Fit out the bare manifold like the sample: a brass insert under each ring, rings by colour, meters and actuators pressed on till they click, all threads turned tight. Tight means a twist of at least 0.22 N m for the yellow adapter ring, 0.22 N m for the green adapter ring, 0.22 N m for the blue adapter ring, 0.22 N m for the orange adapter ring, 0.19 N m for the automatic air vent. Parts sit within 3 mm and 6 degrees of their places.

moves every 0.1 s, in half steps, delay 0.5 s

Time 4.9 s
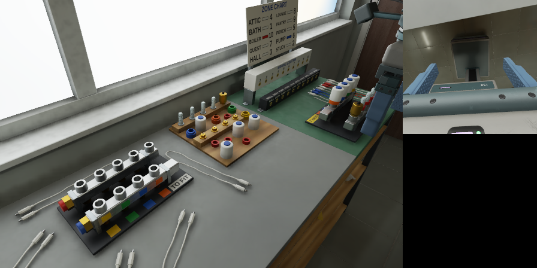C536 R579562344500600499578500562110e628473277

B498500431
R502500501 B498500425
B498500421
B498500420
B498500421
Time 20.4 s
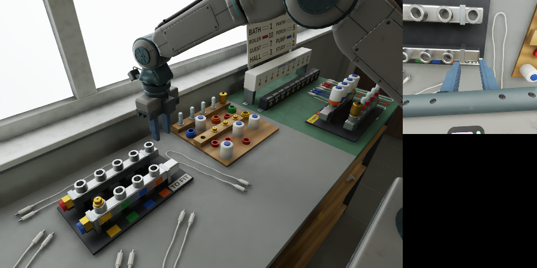C536 R479608403500600500560500580031e548513361

R579538600501506498500
R572548593
R564556581500504500500
R542556553
R522548527
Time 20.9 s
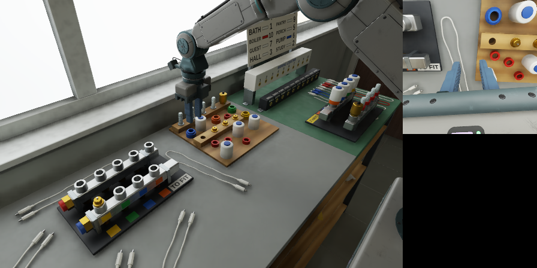C536 R499612428499600500564501577031e556514372

R507526508
hold
R500500500
hold
hold
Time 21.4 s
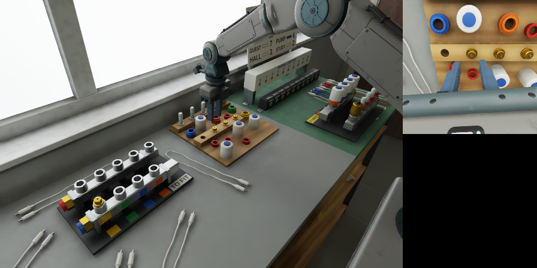C536 R515627449500600499566501575031e562526387

hold
R500522500
R498544499
R497550500500502500500
R499536502
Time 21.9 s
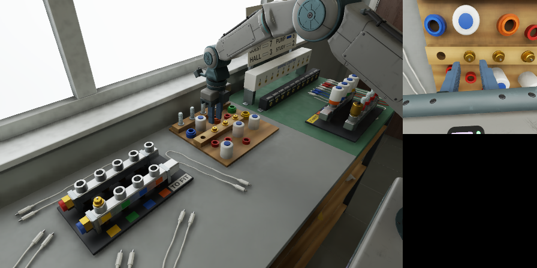C536 R515628449500600500566500575031e562526387

R500520500
R500506500
hold
hold
R500500500500500500469
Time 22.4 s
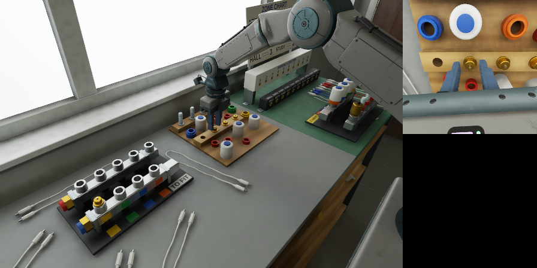C536 R515637449500600500567500574031e560531389

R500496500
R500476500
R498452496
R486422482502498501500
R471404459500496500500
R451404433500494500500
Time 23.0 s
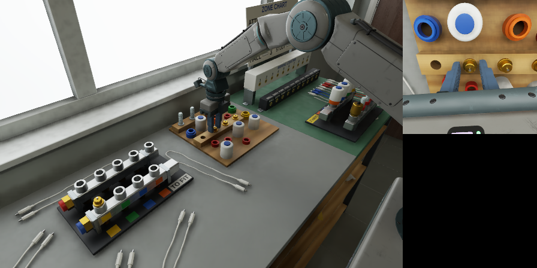C536 R515638449500600500567500574017e560532389

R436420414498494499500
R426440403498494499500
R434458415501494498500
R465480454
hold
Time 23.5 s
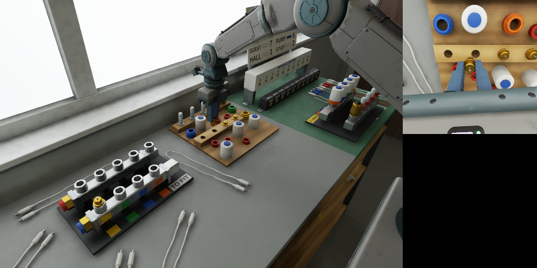C536 R510620443499600500566500576018e560519381

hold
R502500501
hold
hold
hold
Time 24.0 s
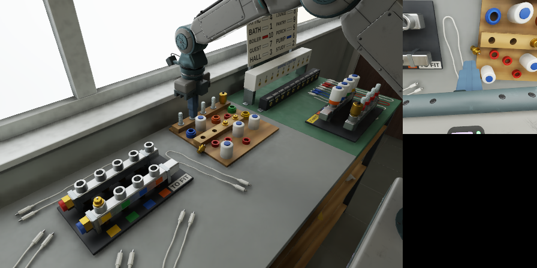C536 R496608424500600501562499578000e556512370

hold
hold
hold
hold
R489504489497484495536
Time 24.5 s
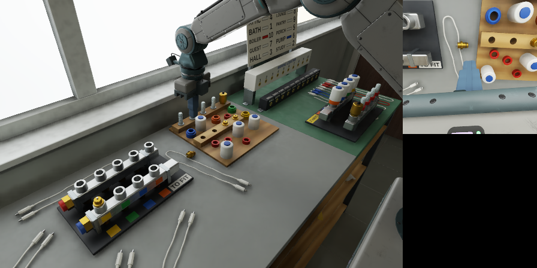C536 R496608425500600501562500578000e556512371

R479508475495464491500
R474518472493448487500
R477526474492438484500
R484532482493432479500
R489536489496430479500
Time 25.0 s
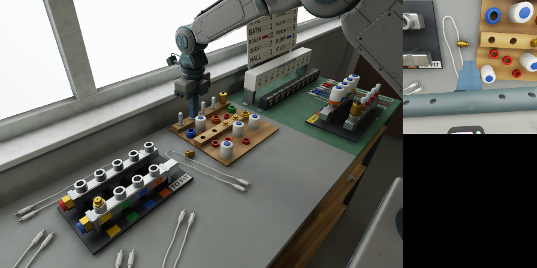C536 R496608425500600501562500578000e556512371

R495536493500432480500
R497536498503432480500
R497540500506430479500
R497546500508432481500
R499544504507444485500
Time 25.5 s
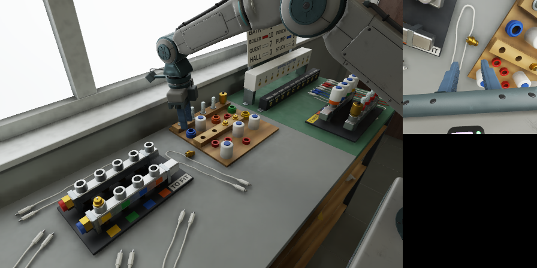C536 R491614418516599498512500599036e547524372

R499538504506458489500
R500524503505476494500
hold
hold
hold
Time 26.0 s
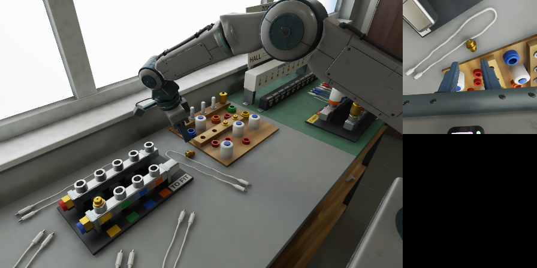C536 R490625418530594517451500587036e540531368

R498520499499498502500
R498540496499496502500
R500554497
R500554500
R500544500
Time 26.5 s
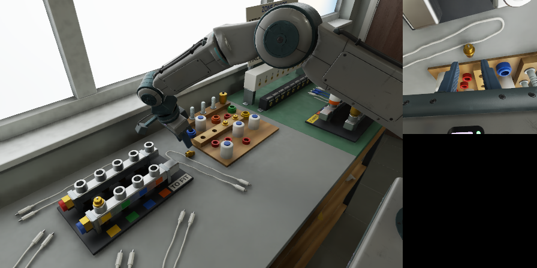C536 R490630418531592524438500579036e539532367

R500530500
R500516500
hold
hold
hold
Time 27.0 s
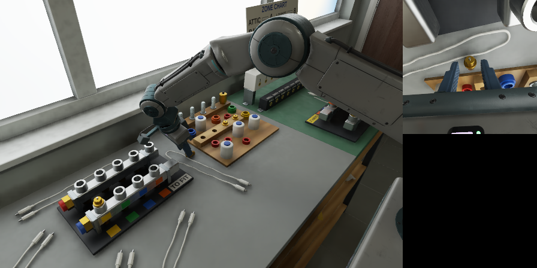C536 R490641418530592524437500578036e537539368

R500498500499500502464
hold
hold
R500500500
hold
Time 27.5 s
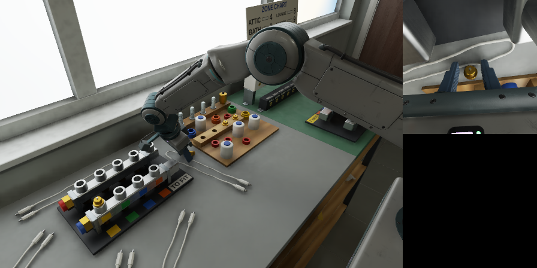C536 R490644418530592524437500578036e536540368

hold
R500480500
R501456498
R502428497499500502500
R503416492495500506500
R507430475485500519500
R512458456474500530500
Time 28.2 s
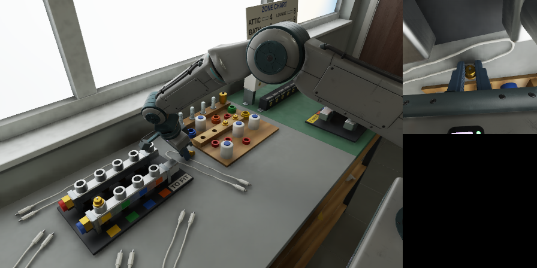C536 R490644418529593523437500578016e537539369

R515480446467500538500
R513494444466500540500
R512500449466498540500
R511500450466498540500
R510498452468500541500
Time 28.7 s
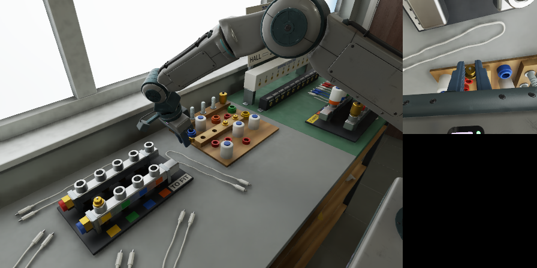C536 R490627414520597517437500578016e547521369

R510498452468500541500
R512496453466500540500
R512496453465500541500
R513494451465500541500
R515492448465500541500
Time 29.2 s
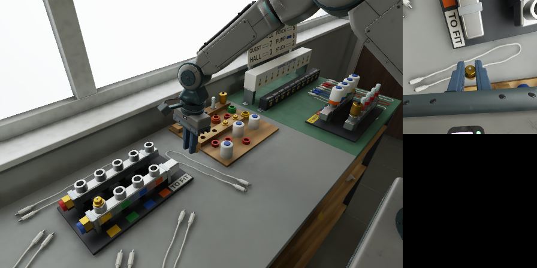C536 R494625400484598487437500577016e569512381

R521496441468500541500
R524502437472500536500
R521526451481500524500
R513552467
R505562484
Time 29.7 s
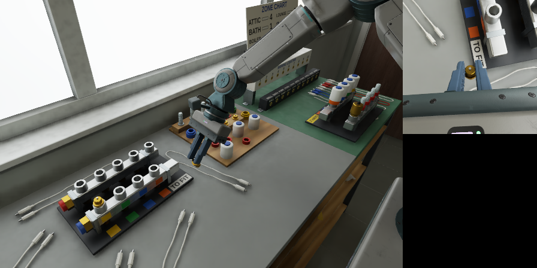C536 R497623387452578460437500578016e595523401

R502552497
R502536501
R500522500500500500500
R500516500
R500512500
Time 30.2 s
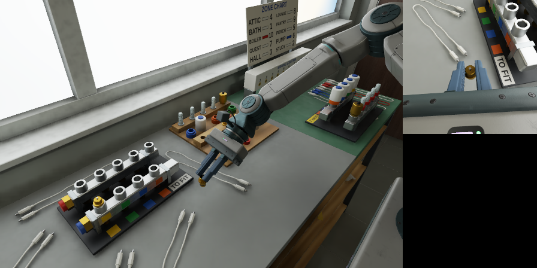C536 R502628375437558449437500578016e610542410

hold
hold
R500504500
R500502500501500498517
hold
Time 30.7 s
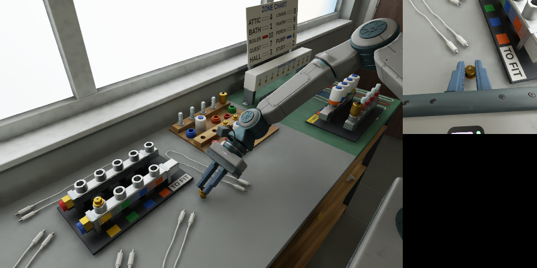C536 R502638374437558449437500577016e609550412

hold
hold
R500496500
R500486500502500497500
R500476500506500492500
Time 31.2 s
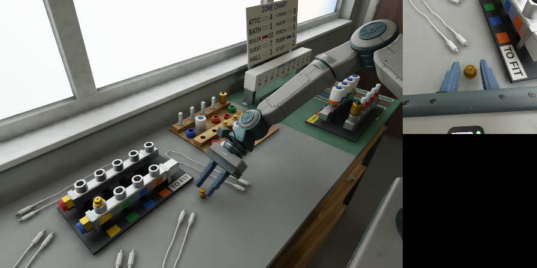C536 R502638374437558449437500577033e608550412

R501480498516500480500
R503488500526500467500
R503492500530500462500
R503494500531500461500
R503496502533500462500
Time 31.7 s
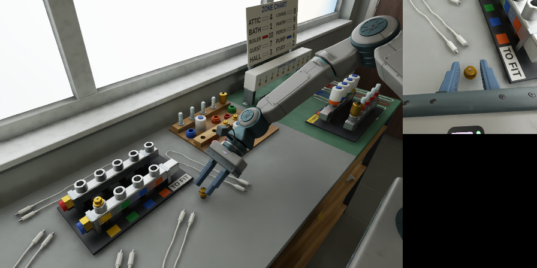C536 R502636374438560449437500578033e608548411

R500496503533500462500
R500496500531500461500
R500496500532500459500
R500504500531500461500
R502510501530500465500
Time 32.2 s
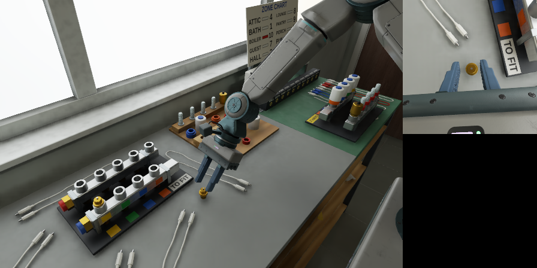C536 R503633375460586467437500578033e586518395

R503510502520500478500
R502504501507500491500
hold
hold
hold
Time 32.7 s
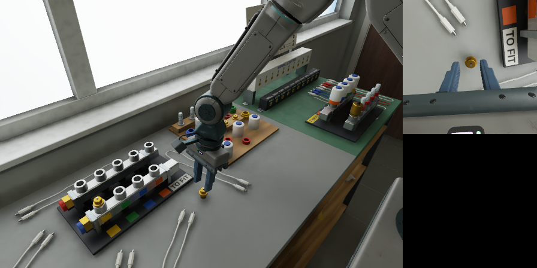C536 R503633375496600497437500578033e556504359

hold
R502516501
R502530504
R500532503
R500524503
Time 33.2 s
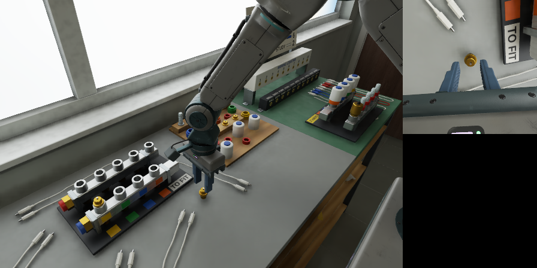C536 R503634375500600500437500578033e553504356

R501514498
hold
hold
hold
R500500500500500500466
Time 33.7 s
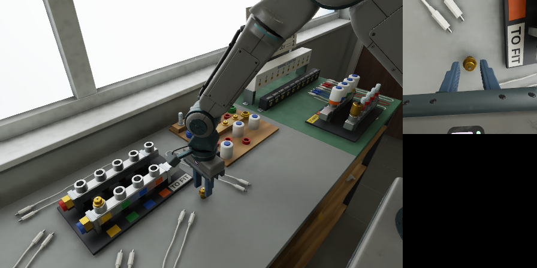C536 R503640376500600500437500577033e550508358

hold
hold
hold
R500498500
R499480502
R493458499500502500500
